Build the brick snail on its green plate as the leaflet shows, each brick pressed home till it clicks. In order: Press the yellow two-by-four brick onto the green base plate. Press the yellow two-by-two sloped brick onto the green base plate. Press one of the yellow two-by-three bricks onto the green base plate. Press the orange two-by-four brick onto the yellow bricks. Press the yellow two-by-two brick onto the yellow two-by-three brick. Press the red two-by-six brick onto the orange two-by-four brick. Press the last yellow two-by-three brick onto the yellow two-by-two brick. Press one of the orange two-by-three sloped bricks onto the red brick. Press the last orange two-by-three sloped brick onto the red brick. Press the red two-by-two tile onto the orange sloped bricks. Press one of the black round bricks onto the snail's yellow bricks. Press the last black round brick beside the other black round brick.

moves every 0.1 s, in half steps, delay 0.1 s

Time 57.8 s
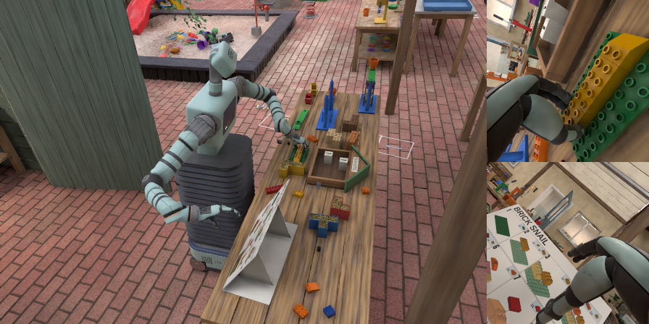C536 R467736477561579505579438506081t513490603i518589604m503590605e387733532 L560796672513595527405504532025t511480604i520442605m505441604e520742741

Lt504473490i498514496m499513496
Lt504472490
L500514504t503479493i499511497m500510497
L500508504t501493498i500504499m501504499
L499500506t501501500i501500500m501500500
Lt500501500i500499500m500499500
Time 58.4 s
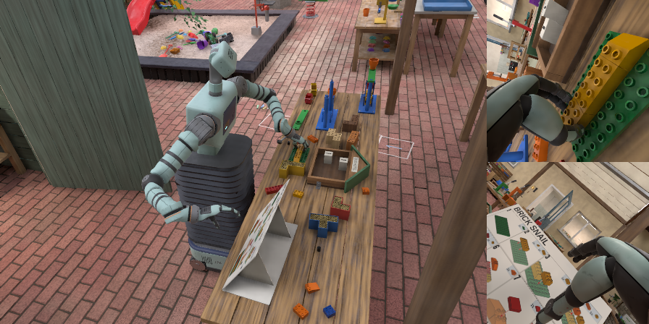C536 R467736478561579505579439506081t513490603i518589604m503590605e386733532 L560796673513595527405504532027t512481603i520441605m505440604e520742741

L498496503t500502500i500498500m500498500
L499472502t500502500i500498500m500498500
L499446502497498501500t500503500i500497500m500497500
L498424503492490502500t500506500i500495500m500495500e511472509
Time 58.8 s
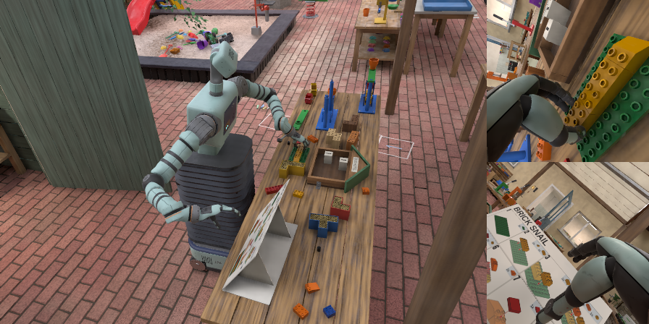C536 R468736478561579505579439506081t513490603i518589604m503590605e387733532 L560791673512596527405503531032t512483604i520438605m505438604e520740742

L500412504485480505500t501505501m500496501e514468508
L501406505480474506500i500496500m500497501e514468508
L502408508478474505500e514464511
L511416525479474504500
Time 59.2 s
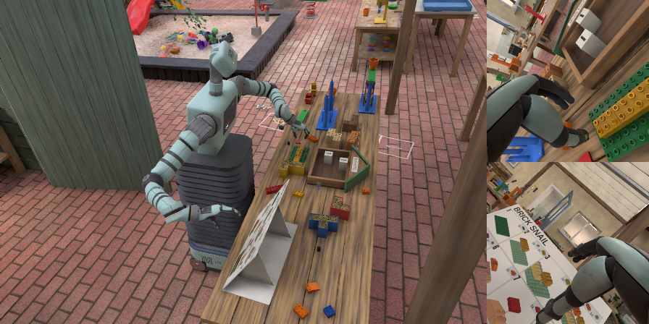C536 R467736478561579505579439506081t513490603i518589604m503590605e387733532 L560771673505599514401503514042t512488604i520433605m505433605e523733745

L519426546477474503500
L527448568477474503500
L532472582478472501500
L536486587478472498500
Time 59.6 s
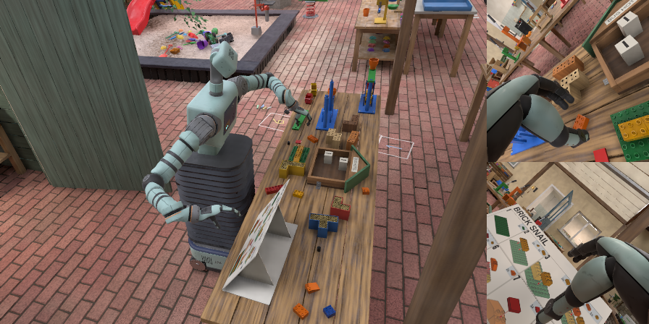C536 R467736478561579505579439506081t513490603i518589604m503590605e386733532 L566760686502600498400502493042t512488604i520433605m505433605e516718756

L538496588478474498500
L536510587479474497500e441462537
L534524583480474495500e447488526
L525546567478472494500
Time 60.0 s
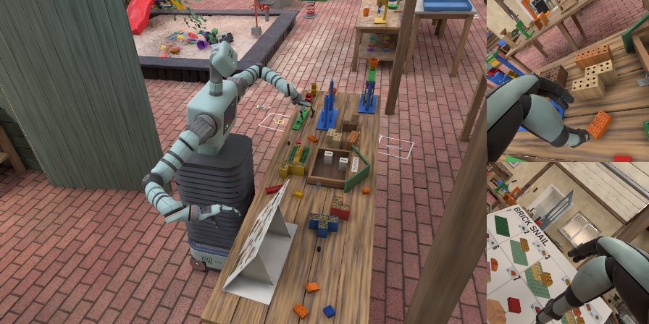C536 R467736478561579505579439506081t513490603i518589604m503590605e387733532 L574762704506598481404500473042t512488604i520433605m505433605e503709765

L516568547479472492500
L507580523480474490500
L502582504482476491500
L501570491487482494500
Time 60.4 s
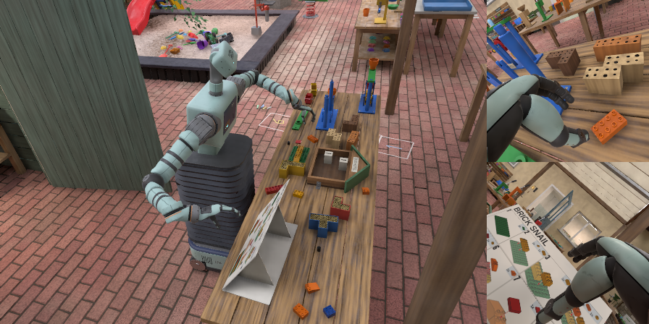C536 R467736478561579505579439506081t513490603i518589604m503590605e387733532 L577779710516593468411500454042t512488604i520433605m505433605e496726764

L503550488491488495500
L502526492
L500506496498498499500
L498498499
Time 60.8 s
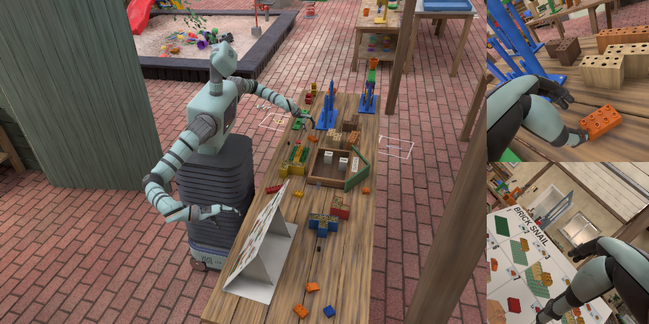C536 R468736478561579505579439506081t513490603i518589604m503590605e387733532 L578786708520592466414500449042t512488604i520433605m505433605e494735761

hold
hold
hold
L498496499
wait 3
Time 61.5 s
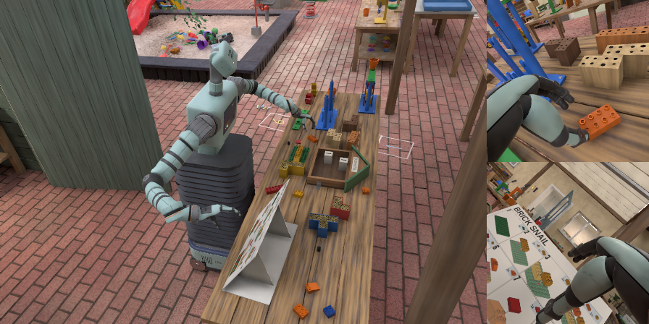C536 R467736478561579505579439506081t513490603i518589604m503590605e387733532 L578786708520592465414500449042t512488604i520433605m505433605e494735761

L507514488500498500500
L514532476
L514538476
L511534481t500499500i500502500m500501500
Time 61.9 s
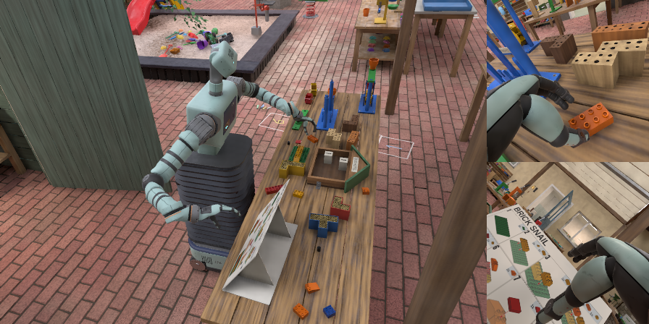C536 R468736478561579505579439506081t513490603i518589604m503590605e387733532 L580792704520592466414500449042t512488604i520433605m505433605e496741757

L507528488500498500500t501495499m500502499
L504522493t500497500m500502500
L502514497t500495500i500505500m500505500
L499506497
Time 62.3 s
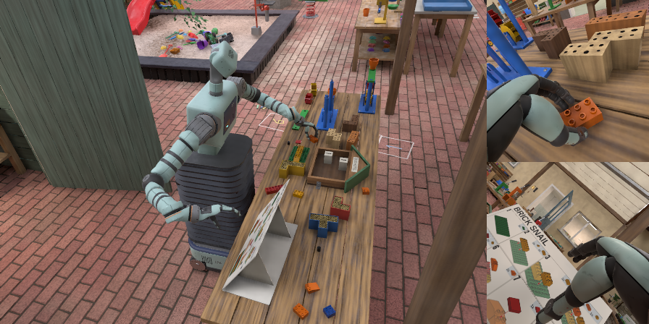C536 R467736478561579505579439506081t513490603i518589604m503590605e387733532 L582797702521592466415500448036t513485604i520435605m505436605e497746753

Lt500496500i500504500m500505500
Lt500496500i500504500m500505500
Lt500496500i500504500
Lt500501500i500502500m500501500
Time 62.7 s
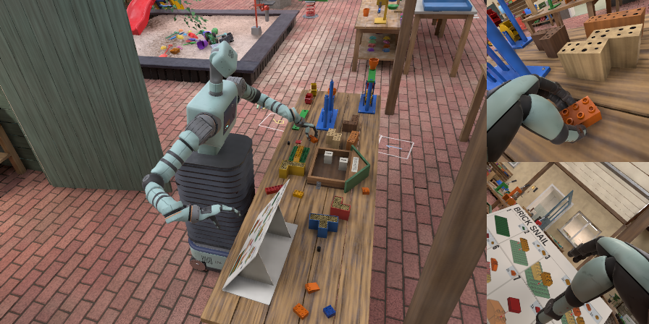C536 R467736478561579505579439506081t513490603i518589604m503590605e387733532 L582798701521592466415500448029t513482605i520440605m505441606e497746753

Lt501492499i500502500m500503499
Lt501483496i499506499m500507498
L499492502t502477493i499509497m499510496
L499470502500502500500e507478511
L499442502500506500500t502479493i499512497m499512495e512460523
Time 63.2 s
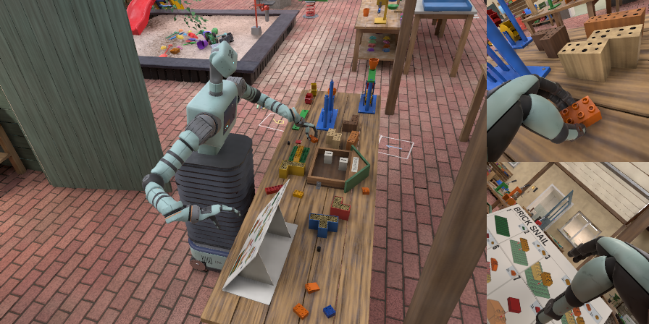C536 R468736478561579505579439506081t513490603i518589604m503590605e387733532 L582797702520592466415500448026t513479604i520440605m505441605e498744754

L499416502500518500500m500512496e514436534
L498404496500530500500t501479494e516416540
L482414473500536500500e513424529
L464434443498538499500e512448514
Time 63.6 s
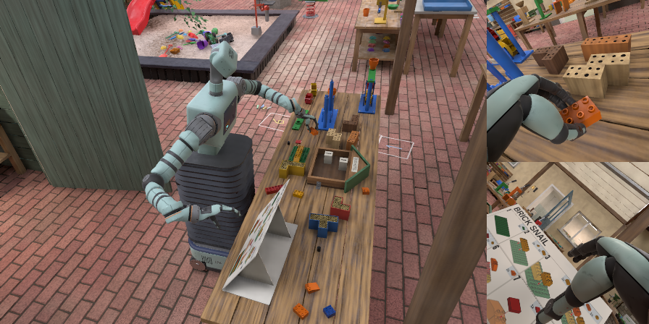C536 R468736478561579505579439506081t513490603i518589604m503590605e387733532 L581779700515592464407500462026t513480604i520441605m505441605e501729761

L450458423497538501500t502479494i499510498
L444480415499538502500t502480494i499509498m499510497
L442492411499538502500t502481495i499508498
L443498409499536502500t502482495m500509497
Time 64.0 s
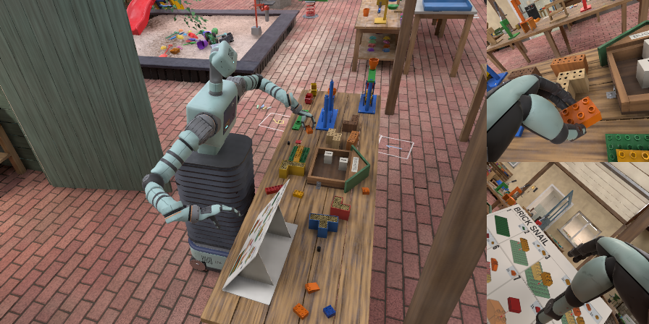C536 R467736478561579505579439506081t513490603i518589604m503590605e387732532 L570772683504592461400500490026t513480604i520441605m505441605e504728760

L443502409499536502500t502483495m500509497
L445510413498538499500i499508498
L458536435498538499500
L474560461499534502500t501481495i499509498m499510497
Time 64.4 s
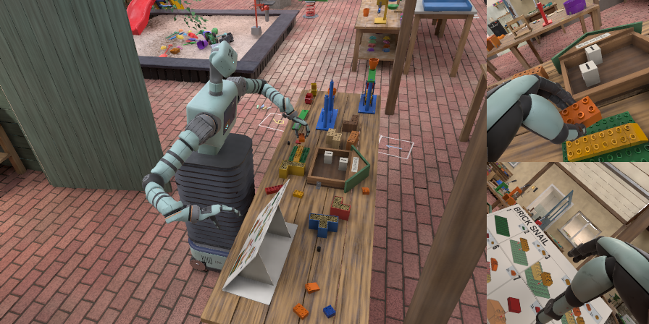C536 R468736478561579505579439506081t513490603i518589604m503590605e387732532 L558774664493592461402500518026t513480604i520441605m506441605e509736753

L489562484499524502500t501479494
L498552496497516501500i499510498
L499530502498508499500m500511496
Lt502480494
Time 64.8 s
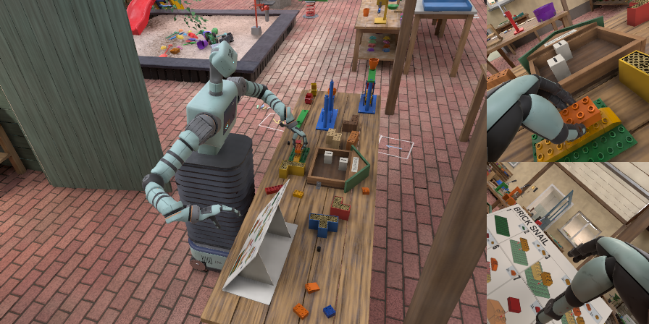C536 R468736478561579505579439506081t513490603i518589604m503590605e387732532 L556787660485591462406499534026t513480604i520441605m505441606e508740751

hold
Lt502482495i499509498m499510497
L499498502
L500506504t501483496i499508498m499509497
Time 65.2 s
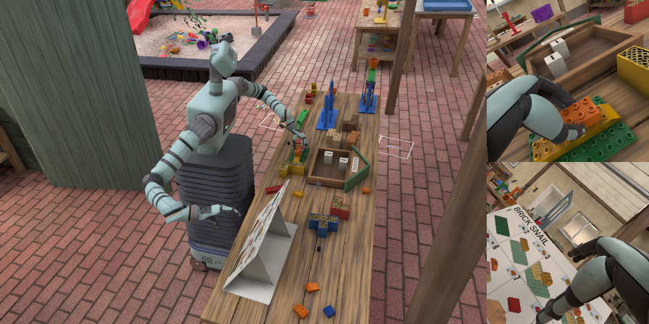C536 R467736478561579505579439506081t513490603i518589604m503590605e387732532 L556788660486592462406500534026t513480604i520441605m505441605e508740751

L499512506499498497500m500509497
L498512503
L499508502
L499504502t501484496
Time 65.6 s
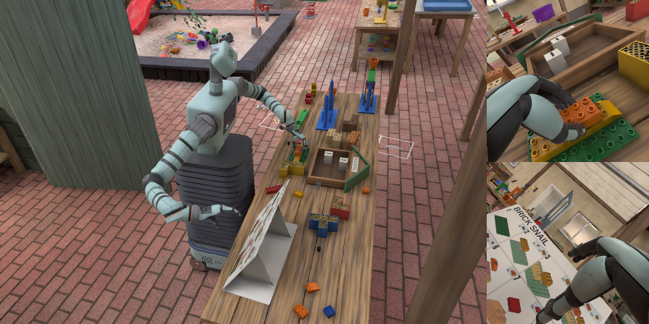C536 R467736478561579505579439506081t513490603i518589604m503590605e387732532 L556790661487592462406501534026t513480605i520441605m505441606e506742751

Li499507498m500508497
hold
hold
L499506502t502483495i499508498m499509497
L497512501t502482495
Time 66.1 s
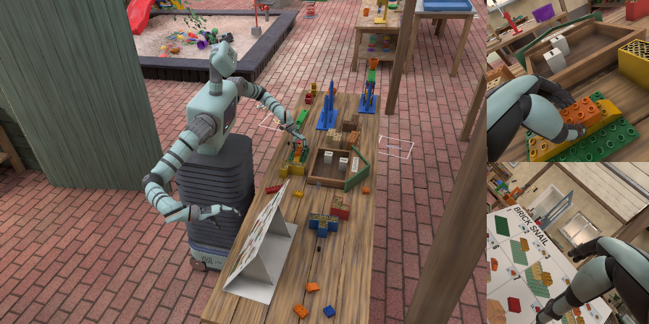C536 R467736478561579505579439506081t513490603i518589604m503590605e387732532 L556791661487592462406501534026t513481604i520442605m506442605e506742751

L498518499t502480494i499509498
L498522499t502477493i499511497m499511496
L498520499t502475492i499512497m499512496
Lt502474491m499513496
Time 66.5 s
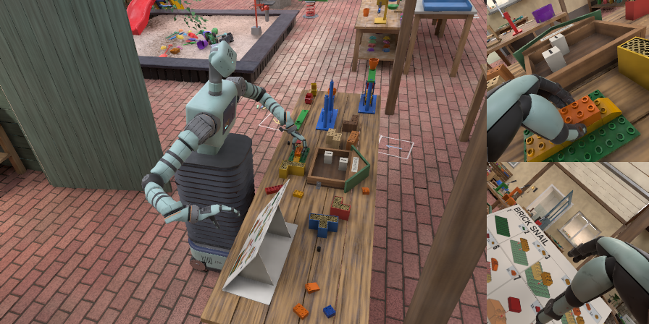C536 R467736478561579505579438506081t513490603i518589604m503590605e387732532 L556792660488592462406501534026t513480604i520442605m505442605e505743751

Lt502473491i498512497
hold
Lt501480494i499509498m500510497
L497506501t500493498i500503499m500504499
L498500503t500501500i501500500m500499500
L498500503t500502500i500499500
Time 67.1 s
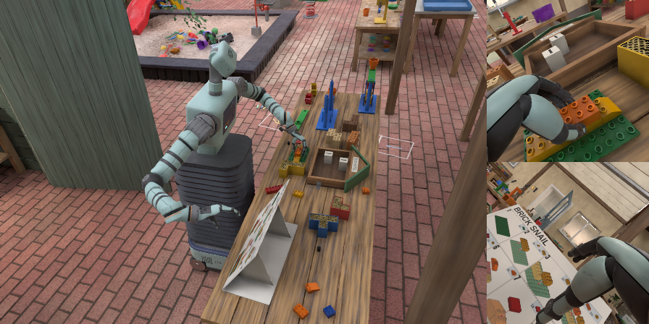C536 R467736478561579505579439506081t513490603i518589604m503590605e387733532 L556792661487592462406501534028t513481604i520441605m505441605e505743751

L498496503t500502500i500498500m500499500
L497470501t500502500i500498500m500498500
L496444495500502500500t500502500i500498500m500497500
L488430477499508502500t500506500i500495500m500494500
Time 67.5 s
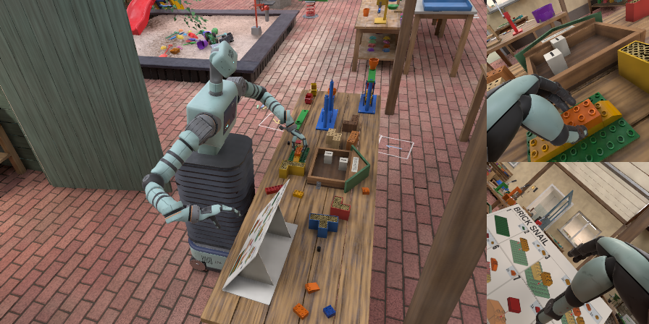C536 R467736478561579505579439506081t513490603i518589604m503590605e387732532 L555786660487592462406501534032t513484604i520438605m505439605e507740752

L481428454499516502500t500505500i500495500
L473442428500520500500m500496500
L467460412500522500500
L463474406499522502500
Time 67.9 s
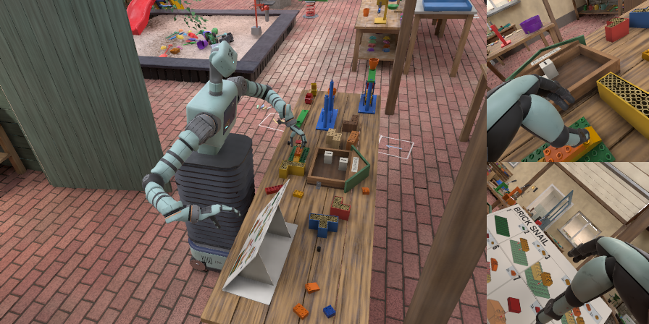C536 R468736478561579505579439506081t513490603i518589604m503590605e387732532 L550774645481592465412500547042t513488604i520434605m505433605e518740744

L463482403497520501500
L461486402497520501500
L462488405499522502500t499500500
L462492405500522500500
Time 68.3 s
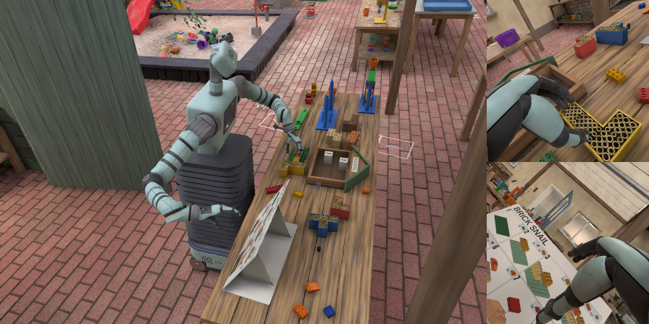C536 R467736477561579505579439506081t513490603i518589604m503590605e386732532 L542772623475591468420500560042t513488604i520434605m505433605e528747725

L463496403498520499500
L463500403497520501500
L462502405497522501500
L462506405497522501500
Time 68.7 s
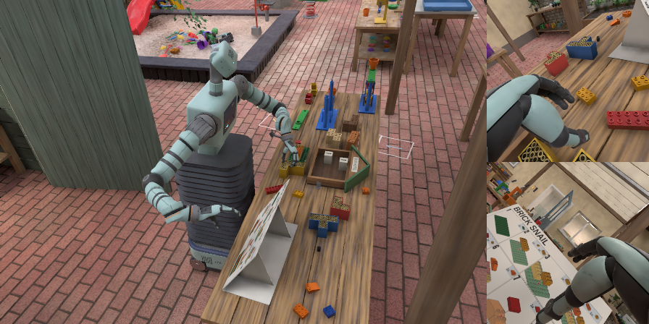C536 R467736477561579505579439506081t513490603i518589604m503590605e386732532 L533772601470591472431500573042t512488604i520434605m505433605e533750703

L463512406497520501500
L463518406497520501500
L465522407500520500500
L466528414500518500500
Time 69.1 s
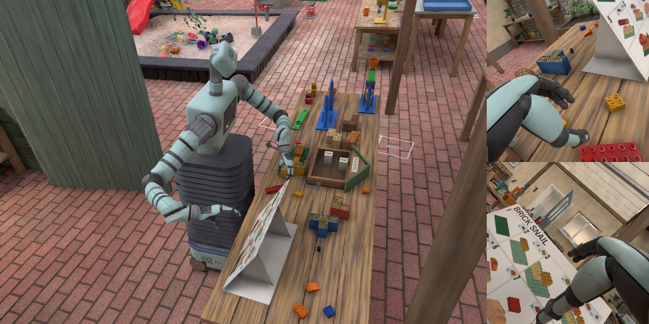C536 R467736477561579505579439506081t513490603i518589604m503590605e386732532 L525777580465591477444499583042t512488604i520434605m505433605e532750682

L467532424497518501500
L473536448497514501500
L480536471497508501500
L488522488
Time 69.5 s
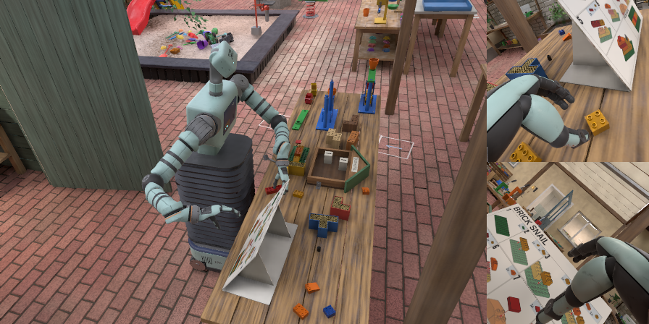C536 R467736477561579505579439506081t513490603i518589604m503590605e386732532 L519785567462591481454499589042t512488604i520434605m505433605e528750670

hold
hold
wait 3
L500498504
hold
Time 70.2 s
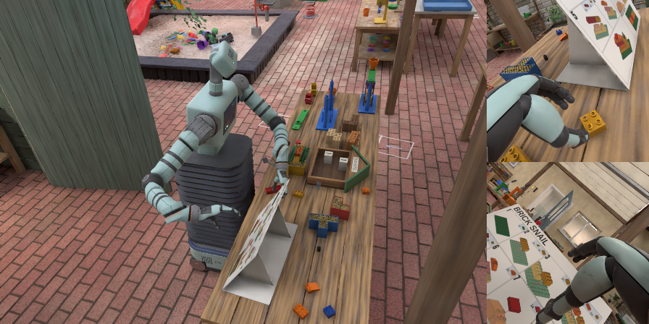C536 R467736477561579505579439506081t513490603i518589604m503590605e386732532 L518786566462590480454500589042t512488604i520434605m505433605e527751670

hold
hold
L494514494500502500500
L487532487
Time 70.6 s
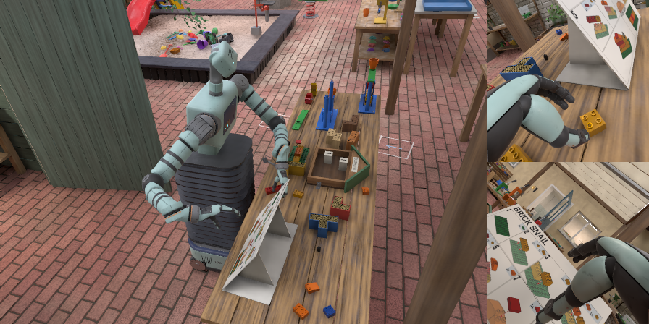C536 R467736478561579505579439506081t513490603i518589604m503590605e386732532 L518787566462590481454500589042t512488604i520434605m505433605e527751669

L484536488500502500500
L484532492
L486526496t501495500i499502500m500502500
L489520498t500498500
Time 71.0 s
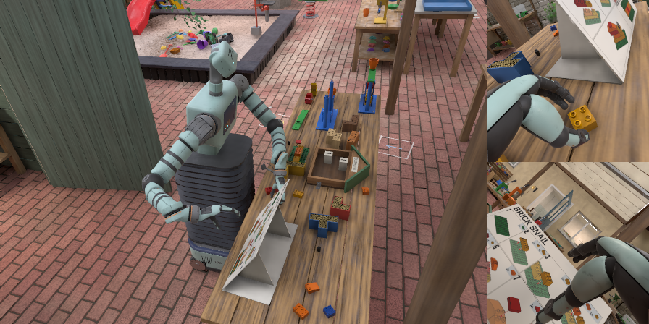C536 R467736477561579505579439506081t513490603i518589604m503590605e386732532 L515795563461590481455499589041t512488604i520434605m505433605e523754667

L494512499t500495500i500505500m500508500
L496504500t500496500m500505500
Li500504500m500505500
L499498502t500496500i500504500m500505500
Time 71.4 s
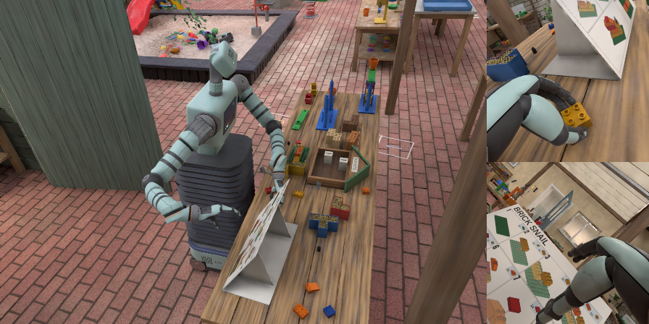C536 R467736477561579505579439506081t513490603i518589604m503590605e386732532 L514797563462590481455500589031t513483604i520439605m505439605e522754666

L499498502i500504500
Lt500501500i500499500m500501500
Lt500492499i499502500m500503499
Lt501483496i499506499m500507497
L498492503t502478494i499510498m500510496
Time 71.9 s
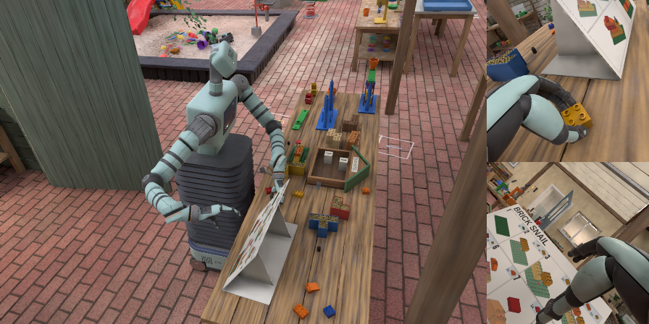C536 R467736477561579505579439506081t513490603i518589604m503590605e386732532 L514797563462590481455500589027t513481604i520441605m505441605e522754666

L498470503
L499442502498498499500t501479494i499511497m500512496
L499416502498492499500
L502404508500488500500
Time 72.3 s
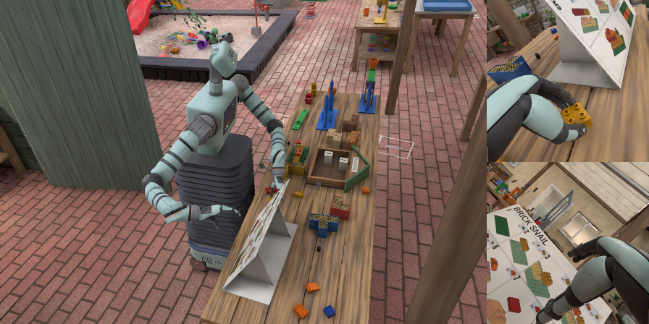C536 R467736477561579505579439506081t513490603i518589604m503590605e386732532 L514786563463590479452500588026t513480604i520442605m506442605e524752667

L513418536502486501500t502479494m499511496
L525438567500484500500
L533460588500484500500
L539480598500486500500
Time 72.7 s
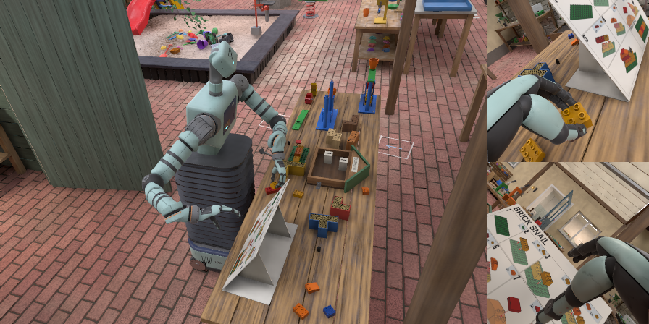C536 R467736477561579505579439506081t513490603i518589604m503590605e386732532 L519772575465590475442500582026t513481604i520442605m506442605e529751677

L540490601500486500500
L540496601502484501500
L541500602502484501500
L541500602502484501500
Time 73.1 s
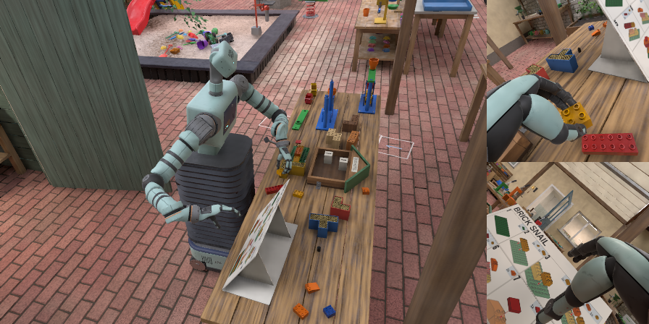C536 R467736477561579505579439506081t513490603i518589604m503590605e386732532 L528771597469590471433500574026t513481604i520442605m506442605e531753699

L541500602502484501500
L541500602500486500500
L541500602500486500500
L540500601502484501500
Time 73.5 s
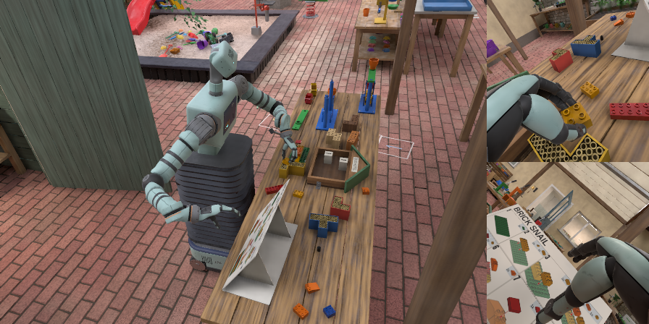C536 R467736478561579505579439506081t513490603i518589604m503590605e386732532 L538771619472590468425500566026t513481604i520442605m506442605e527749721

L540500601502484501500
L541498602500484500500
L540498601500484500500
L540500601500484500500
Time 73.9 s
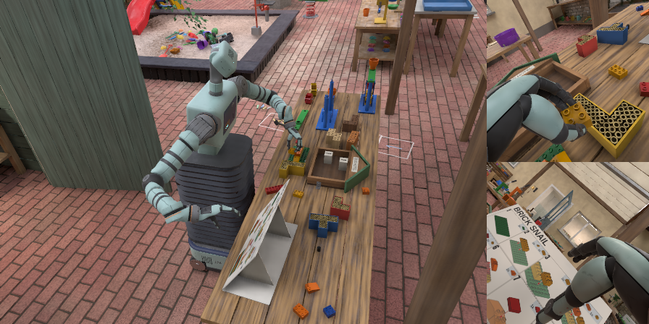C536 R467736478561579505579439506081t513490603i518589604m503590605e387732532 L547771641476590464417500556026t513481604i520442605m506442605e520741742

L541500599500484500500
L541498599500484500500
L541500599502484501500
L540504596502484501500
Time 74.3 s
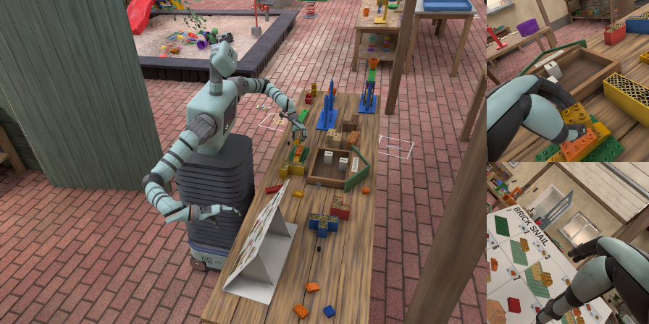C536 R467736478561579505579439506081t513490603i518589604m503590605e387732532 L556772663480590462411499545026t513481604i520442605m506442605e510727757

L532518582500486500500
L522534560500486500500
L511546532500490500500
L503548511501494498500
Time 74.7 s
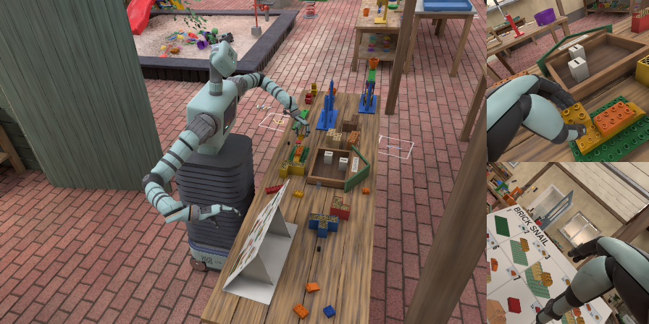C536 R467736478561579505579439506081t513490603i518589604m503590605e387732532 L562779676483590460407499536026t513481604i520442605m506442605e504724761

L499530502501496498500
hold
hold
hold
hold
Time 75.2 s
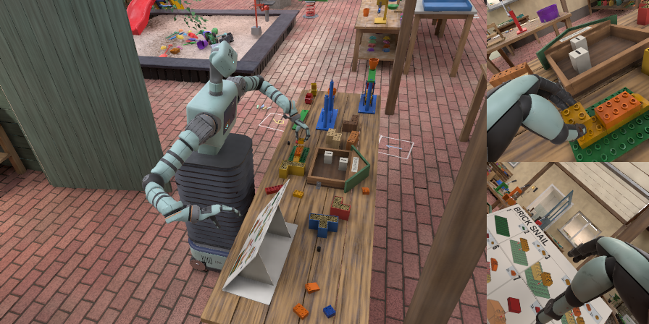C536 R467736478561579505579439506081t513490603i518589604m503590605e387732532 L562783676485590460406500535026t513481604i520442605m506442605e503728760

L497514501
L495528501501500498500
L495526501
L497520501
